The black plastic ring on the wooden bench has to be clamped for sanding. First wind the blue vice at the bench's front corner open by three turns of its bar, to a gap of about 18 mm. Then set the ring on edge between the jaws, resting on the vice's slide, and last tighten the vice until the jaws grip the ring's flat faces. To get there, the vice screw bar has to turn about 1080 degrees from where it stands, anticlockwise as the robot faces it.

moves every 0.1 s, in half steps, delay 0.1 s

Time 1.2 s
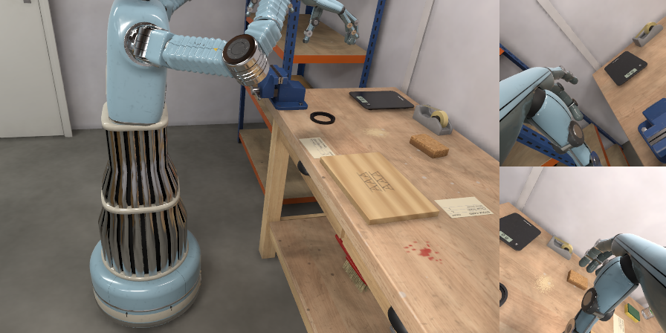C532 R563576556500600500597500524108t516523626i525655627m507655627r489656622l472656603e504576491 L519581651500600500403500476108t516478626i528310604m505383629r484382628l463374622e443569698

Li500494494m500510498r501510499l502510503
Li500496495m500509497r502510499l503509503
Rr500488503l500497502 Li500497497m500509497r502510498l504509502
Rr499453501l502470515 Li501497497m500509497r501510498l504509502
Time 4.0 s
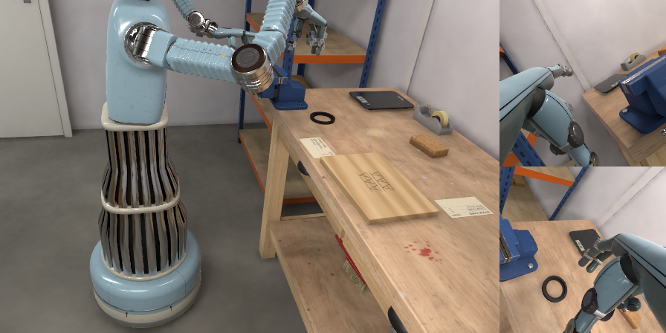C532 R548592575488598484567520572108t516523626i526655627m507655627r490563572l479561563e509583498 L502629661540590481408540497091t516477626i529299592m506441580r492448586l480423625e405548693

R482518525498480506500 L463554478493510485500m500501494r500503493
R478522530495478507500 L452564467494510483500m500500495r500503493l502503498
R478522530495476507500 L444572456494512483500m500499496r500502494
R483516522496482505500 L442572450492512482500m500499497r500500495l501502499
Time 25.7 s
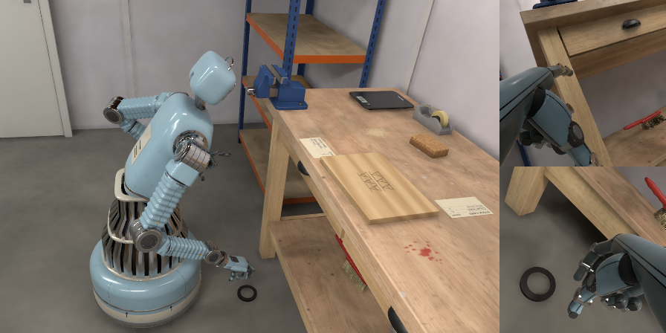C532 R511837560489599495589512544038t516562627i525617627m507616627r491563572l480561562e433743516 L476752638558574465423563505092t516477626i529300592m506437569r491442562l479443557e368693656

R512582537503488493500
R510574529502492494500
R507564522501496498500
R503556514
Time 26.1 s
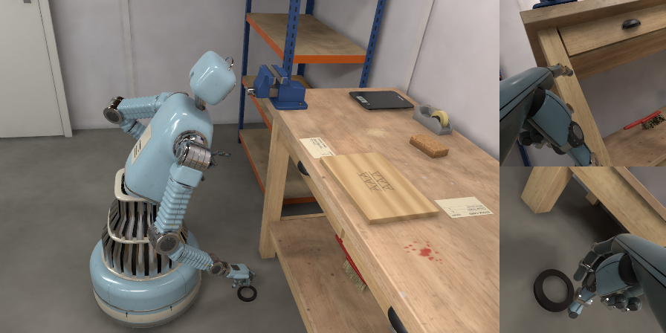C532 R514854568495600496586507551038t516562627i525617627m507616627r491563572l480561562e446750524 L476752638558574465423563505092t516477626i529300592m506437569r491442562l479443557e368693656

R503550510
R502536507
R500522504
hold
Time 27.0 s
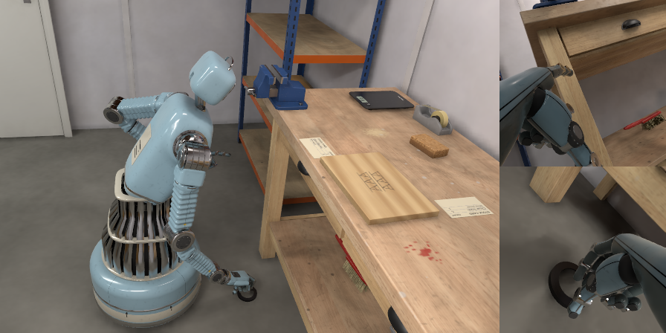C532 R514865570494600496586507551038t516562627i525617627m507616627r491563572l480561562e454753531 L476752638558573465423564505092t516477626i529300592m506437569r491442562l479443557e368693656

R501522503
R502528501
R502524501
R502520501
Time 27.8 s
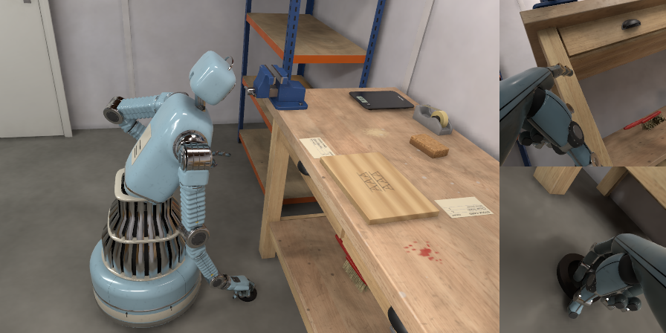C532 R515873570495600496586506551038t516562627i525616627m507616627r491563572l480561562e469754540 L476752638558573465423564505092t516477626i529300592m506437569r491442562l479443557e368693656

Re511502506
hold
Ri501501502
Rm500501501
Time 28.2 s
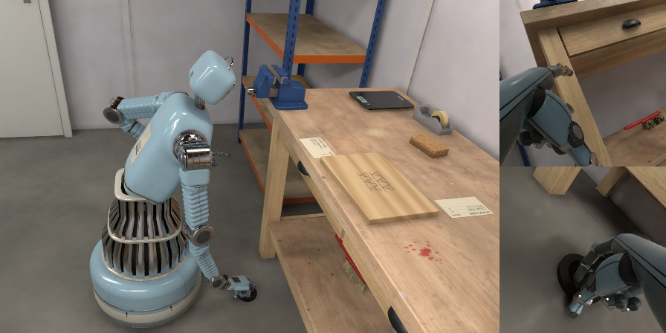C532 R516873570495600497586506551037t516562627i526615627m507616627r491563572l480561562e470754540 L476752638558573465423564505092t516477626i529300592m506437569r491442562l479443557e368693656

Rt500504499i501495501m500495500
R496504499500500500500i500495501m500495500
Rt500504499m500495500
R494502498500498500500t500505501i500495500m500495500
Rt500505500i500495500m500495500
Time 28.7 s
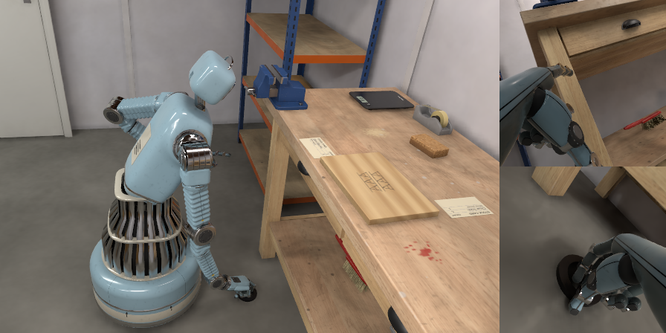C532 R515873571496600498586504551027t516567627i526611627m507610627r491563572l480561562e472754541 L476752638558573465423564505092t516477626i529300592m506437569r491442562l479443557e368693656

Rt500506500i500495500m500495500
R499502497t500505499i500495500m500495500
Ri500495500m500495500
Ri500495500m500495500
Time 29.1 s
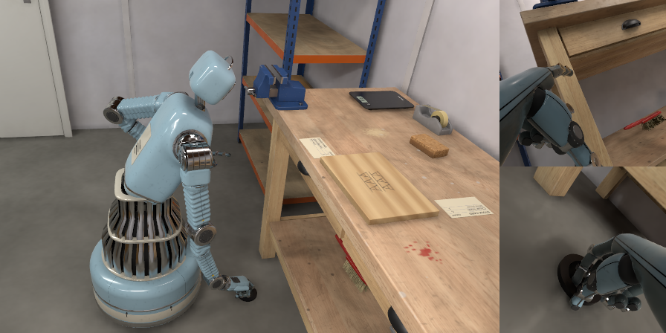C532 R515873571496600498586505551013t516574626i526605627m507603627r491563572l480561562e472754541 L476752638558573465423564505092t516477626i529300592m506437569r491442562l479443557e368693656

Ri499495500m500495500
Ri499494500m500495500
Rt500505499i500495500m500495500
Rt500505500i500495500m500495500
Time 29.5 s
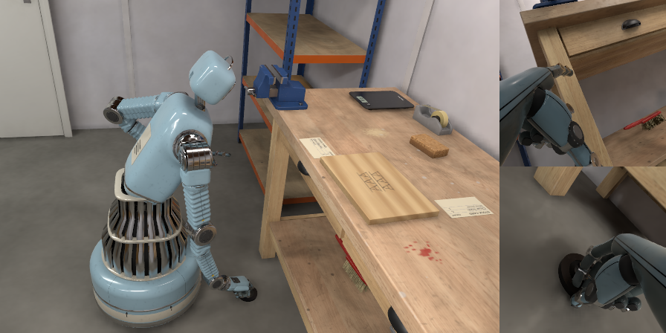C532 R515873570496600497586505551007t516575626i526600627m507597627r491563572l480561562e472754541 L476752638558573465423564505092t516477626i529300592m506437569r491442562l479443557e368693656

Rt500501500i500495500m500501500
Ri499500500m500499499
Rt500503498i499499500m500498499r500500497l500500498
Rt500506498m500496499r500499496l501500497
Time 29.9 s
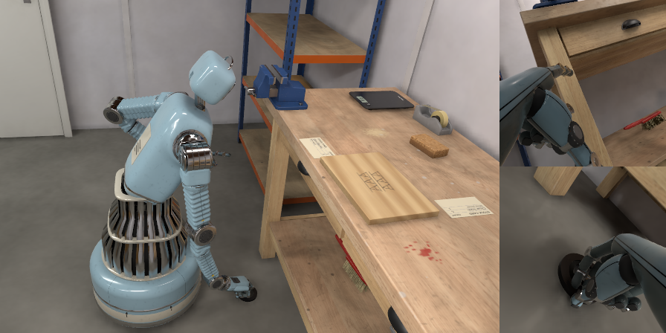C532 R515873570496600497586505551006t516576626i525599627m507598627r491563571l479561562e472754541 L476752638558573465423564505092t516477626i529300592m506437569r491442562l479443557e368693656

Ri500498500l501500496
R500498500r500500496l501500497
R500494500m499496499r500500496l501500497
R500488500i499497499r500500496l500500497
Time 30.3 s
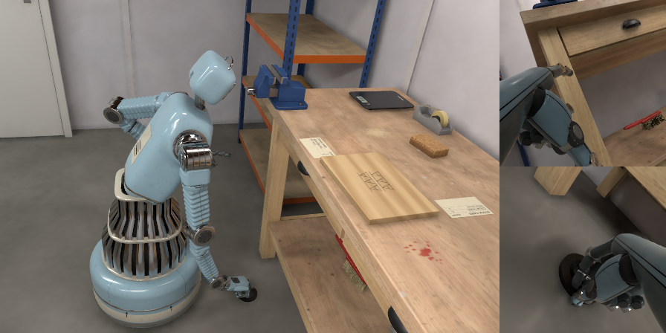C532 R515873570496600497586505551005t516577626i526599627m507597627r491562566l480561557e469754540 L476752638558573465423563505092t516477626i529300592m506437569r491442562l479443557e368693656

R500480500r499500496l500500497
R497472497
R496464492r499500496l500500497
R495458490
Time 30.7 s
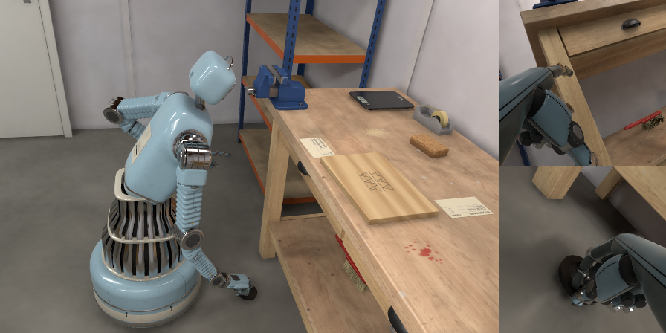C532 R514866569495600497586506551004t516577626i525599627m506597628r490561561l479562553e458753532 L476752638558573465423564505092t516477626i529300592m506437569r491442562l479443557e368693656

R494458493r500501497l500501497
R496468494
R497478497
Rr499502499
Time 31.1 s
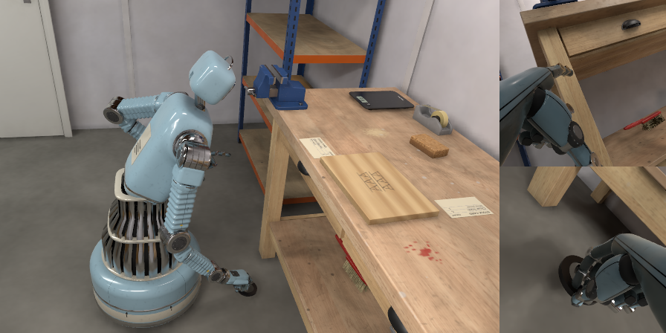C532 R513860568496600497586505551004t516577626i525599627m506597628r491562559l478563551e449751526 L476752638558573465423564505092t516477626i529300592m506437569r491442562l479443557e368693656

R500496500
hold
Rr500502499
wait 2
R500488494500498500500
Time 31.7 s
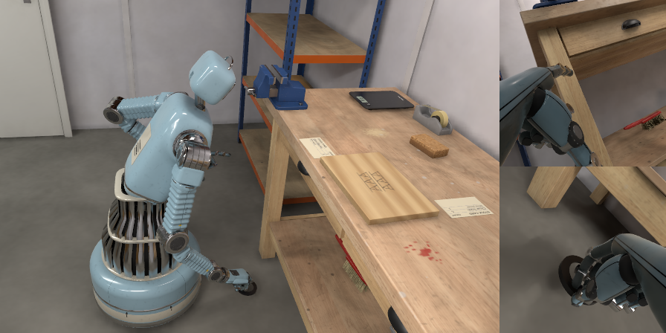C532 R513859568496600497586505551004t516577626i525599627m506597628r490565558l478563551e449751526 L476752638558573465423563505092t516477626i529300592m506437569r491442562l479443557e368693656

R500472487500496500500
R501450479501492498500
R502430473501488498500
R501418468502484501500
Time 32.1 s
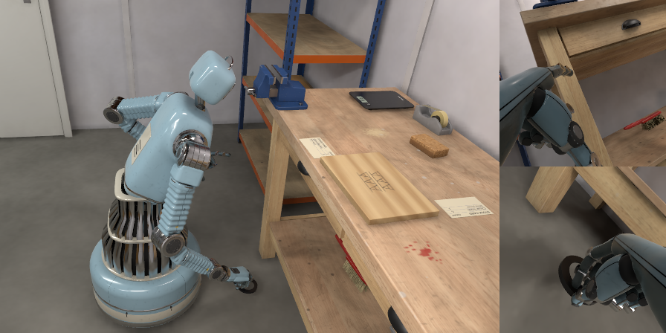C532 R514849564497600496583505556004t516577626i525599627m506597628r490565558l478563551e445746514 L476752638558573465423564505092t516477626i529300592m506437569r491442562l479443557e368693656

R499412468502484501500
R500412466503484499500
R500410466503482499500
R500410466502482501500
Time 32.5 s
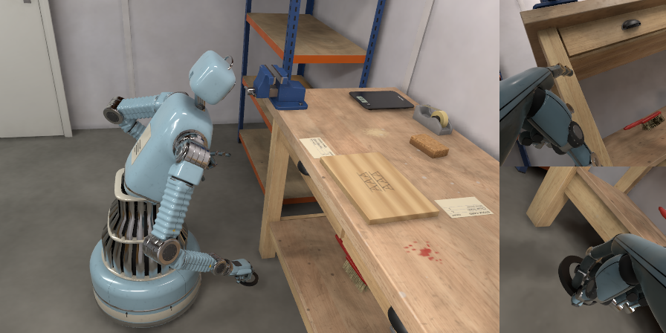C532 R514827555497600497574504568004t516577626i525599627m506597628r490565558l478563551e446735492 L476752638558573465423564505092t516477626i529300592m506437569r491442562l479443557e368693656

R503412465502484501500
R501412464502484501500
R500412466503484499500
R502414467501484498500
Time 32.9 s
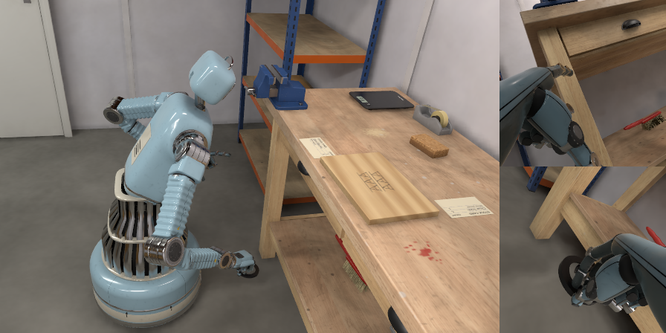C532 R514810549498600497566504575004t516577626i525599627m506597628r490565558l478563551e453718475 L476752638558573465423564505092t516477626i529300592m506437569r491442562l479443557e368693656

R502422471500484500500
R501442479502488501500
R503464486502494501500
R503482493
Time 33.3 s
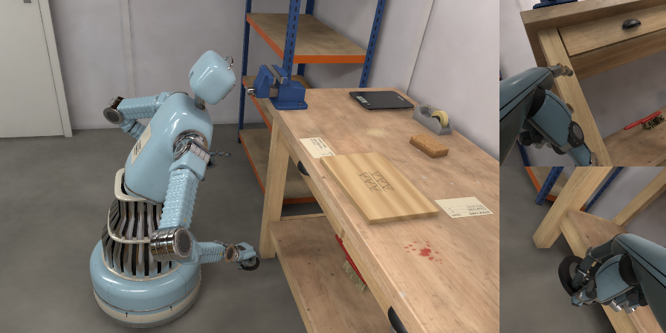C532 R514797544498600497560503580004t516577626i525599627m506597628r490565558l478563551e460703467 L476752638558573465423564505092t516477626i529300592m506437569r491442562l479443557e368693656

hold
hold
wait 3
R500494500 L500496500
R500488500501498498500e503488499 L500488500e499492504
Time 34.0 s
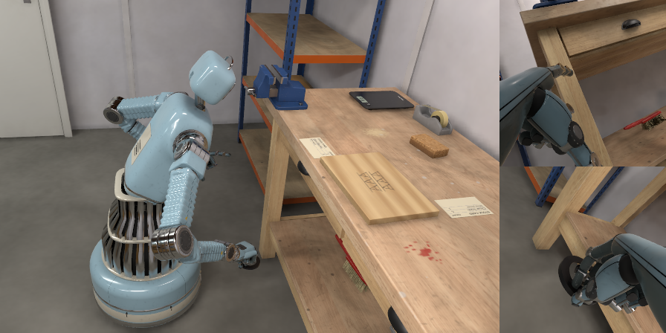C532 R514796544498600497560503580004t516577626i525599627m506597628r490565558l478563551e460702467 L476751638558573465423563505092t516477626i529300592m506437569r491442562l479443557e368693656

R502480501e501482498 L500480500e496486505
R502472501e499476497 L500474500501500498500e494482504
R503466499e499470497 L500468500e492478505
R500460500e499464497 L500460500e489470507
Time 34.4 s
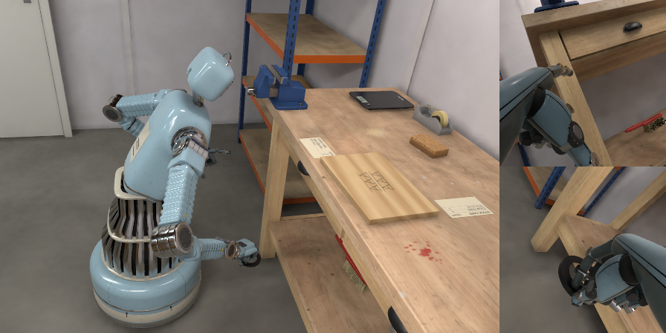C532 R514791544499600498559503581004t516577626i525599627m506597628r490565558l478563551e460697466 L476747638559573465424564505092t516477626i529300592m506437569r491442562l479443557e367689658

R500454500e499460497 L498454499e489466507
R500448500e498454495 L500448500e487462506
R500444500501500498500e498452495 L499446502e487462506
R500450500e500454496 L499450502e488464504
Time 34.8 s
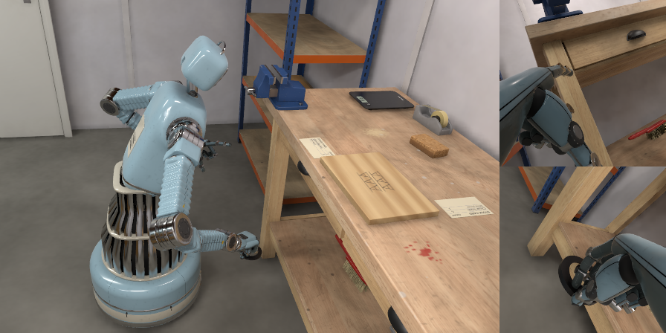C532 R515781544499600498559502581004t516577626i525599627m506597628r490565558l478563551e460688465 L476736638559573465424564506092t516477626i529300592m506437569r491442562l479443557e364681659

R500456500e501460498 L500456500e490470503
R500458500e501462498 L501458498e490472503
R500458500e499462497 L500458500e492470505
R500460500e499462497 L498460499e492472505
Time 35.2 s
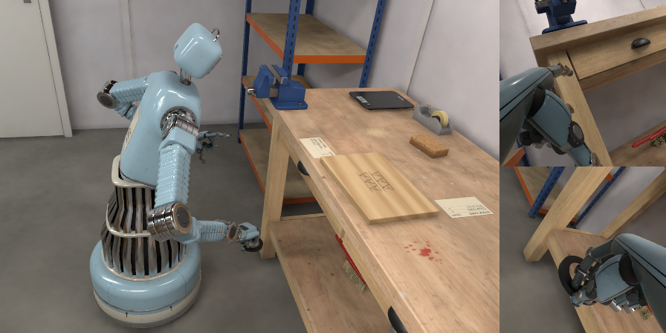C532 R515771544500600498559502581004t516577626i525599627m506597628r490565558l478563551e459679465 L476726638559573465423564506092t516477626i529300592m506437569r491442562l479443557e362674660

R498462499e501464498 L498462499501500498500e492474504
R498466499e500466500 L500466500e493476502
R500462500e500464500 L500462500e492472504
R500460500e500462500 L500460500e492470504
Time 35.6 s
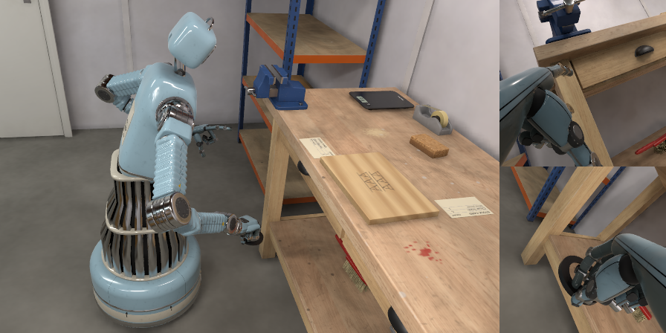C532 R515763544500600498559502581004t516577626i525599627m506597628r490565558l478563551e459671464 L476718638559573465424565506092t516477626i529300592m506437569r491442562l479443557e360668661

R500458500e501460498 L500458500e492468504
R500458500e501460498 L500458500e492468504
R500458500e500460500 L497460501e492468504
R498458499e500458500 L499458502e492468504
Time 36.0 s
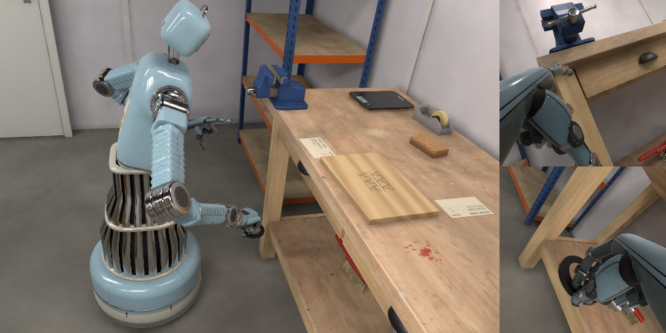C532 R515753544500600498559502581004t516577626i525599627m506597628r490565558l478563551e459662464 L476709638559573465424565506092t516477626i529300592m506437569r491442562l479443557e359661662

R500458500e500460500 L500458500e494468504
R500460500e500462500 L500462500e494470504
R500462500e500462500 L500462500e495470502
R498460499e500460500 L500460500e494468504
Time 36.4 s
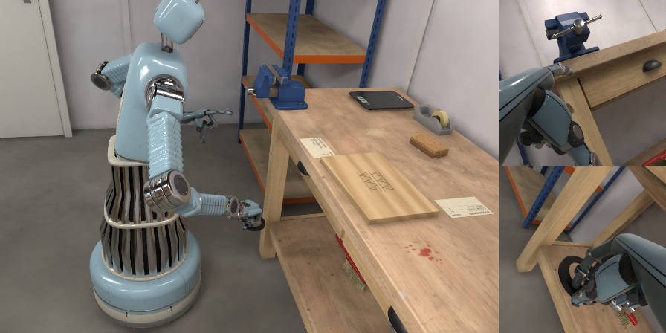C532 R515745544500600498559502581004t516577626i525599627m506597628r490565558l478563551e459653464 L476700638559573465424565506092t516477626i529300592m506437569r491442562l479443557e358655662

R499458502e500460500 L498460499e494468504
R500458500e500460500 L498460499e494466504
R500458500e500458500 L500458500499500502500e495466502
R498460499499500502500e502458501 L500458500e495466502
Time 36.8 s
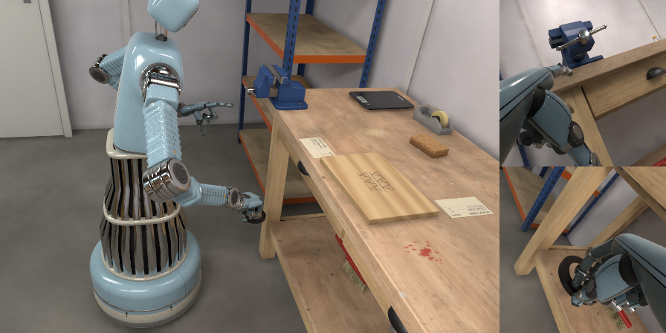C532 R515736544500600498559502581004t516577626i525599627m506597628r490565558l478563551e459644464 L476691638559573465424565506092t516477626i529300592m506437569r491442562l479443557e356648663

R500460500e500460500 L500460500e497466503
R500458500e500458500 L500460500e496466505
R498458499e500458500 L500458500e496466505
R498460499e500458500 L500458500e497466503
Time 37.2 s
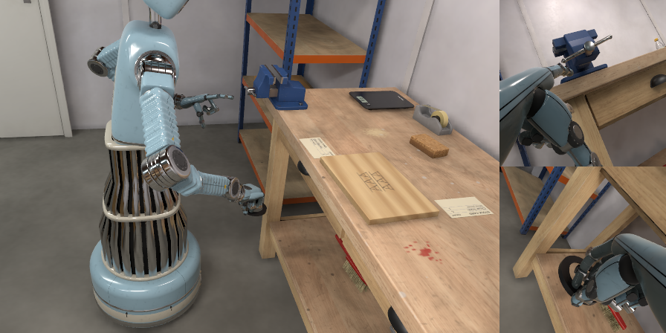C532 R514727544499600498559503581004t516577626i525599627m506597628r490565558l478563551e459635464 L476682638559573465423564506092t516477626i529300592m506437569r491442562l479443557e356640664

R500460500e500458500 L500460500e497466503
R500460500e501460503 L498462499e497466503
R498462499e499460502 L500460500e497466503
R500462500e501460503 L500462500e499466504
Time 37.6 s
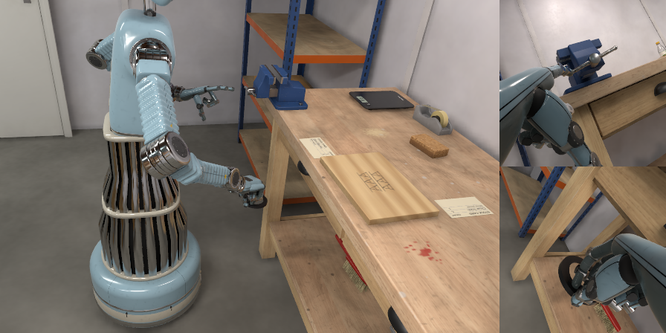C532 R514718543499600498559503581004t516577626i525599627m506597628r490565558l478563551e459627464 L476673638559573465423564506092t516477626i529300592m506437569r491442562l479443557e355633665

R500468500e500464504 L499470502e499468502
R500476500e500472504 L499478502499500502500e499474502
R497484501499500502500e501482503 L500484500e499482502
Re502490501 L500490500e499490502
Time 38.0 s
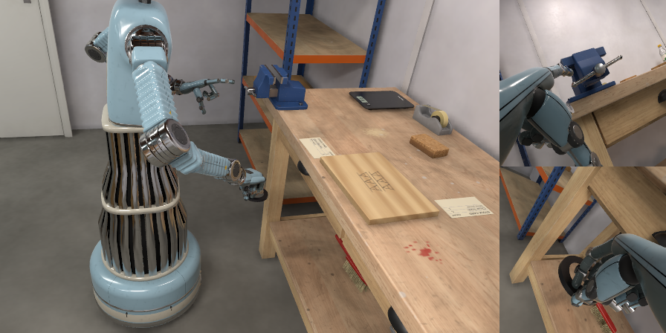C532 R514712543499600497559503581004t516577626i525599627m506597628r490565558l478563551e459620465 L476667638558573465423564505092t516477626i529300592m506437569r491442562l479443557e355627665

R500496500 Le499496502
hold
hold
hold
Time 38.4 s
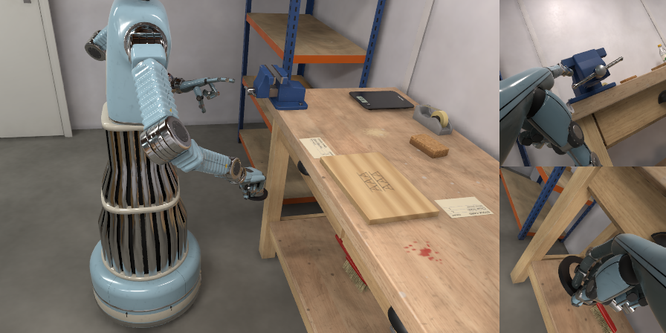C532 R514712543498600497559503581004t516577626i525599627m506597628r490565558l478563551e459620465 L476667638558573465423563505092t516477626i529300592m506437569r491442562l479443557e355627666

hold
R501486503
R503468503
R504442506
R508420507501500498500
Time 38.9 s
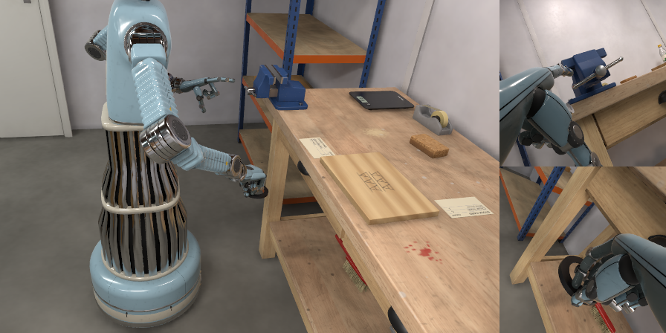C532 R514707544498600497559503581004t516577626i525599627m506597628r490565558l478563551e459616463 L476666638558573465423563505092t516477626i529300592m506437569r491442562l479443557e355627666

R509408510503498499500
R509404510 L500500500
R510402512
R510400512503498499500
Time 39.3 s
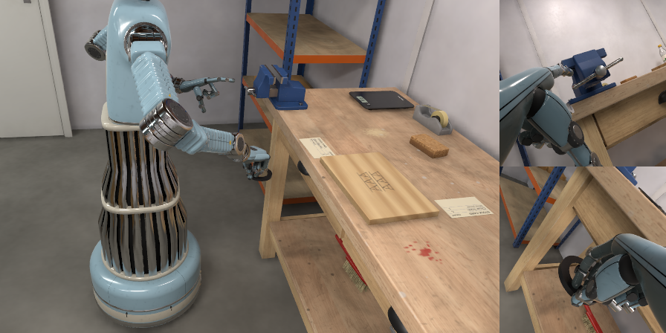C532 R517687546499600498559502581004t516577626i525599627m506597628r490565558l478563551e462601460 L476667638558573465423564505092t516477626i529300592m506437569r491442562l479443557e355627665

R509400510
R509402510
R510402512502498501500
R511404515
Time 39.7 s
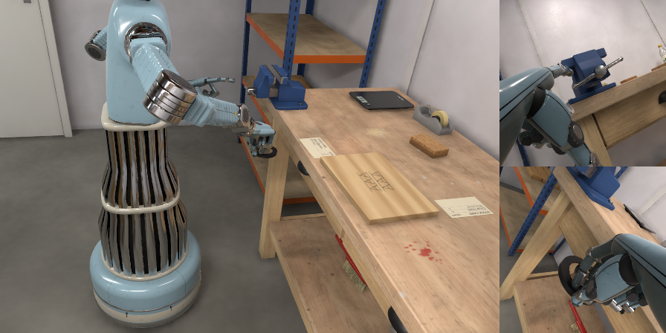C532 R519665548500600499558501582004t516577626i525599627m506597628r490565558l478563551e465582460 L476667638558573465423564505092t516477626i529300592m506437569r491442562l479443557e355627665

R516410519501498498500
R523420524
R532438533
R540458543
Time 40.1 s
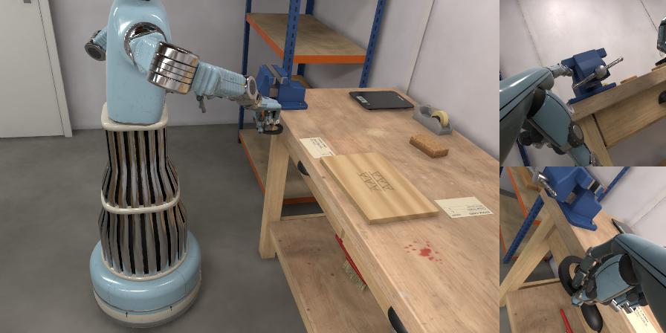C532 R524645554500600499557501582004t516577626i525599627m506597628r490565558l478563551e467575462 L476667638558573465423564505092t516477626i529300592m506437569r491442562l479443557e355627665

R546482547
R548500550
R547510552e558570532
R545514551e553558535
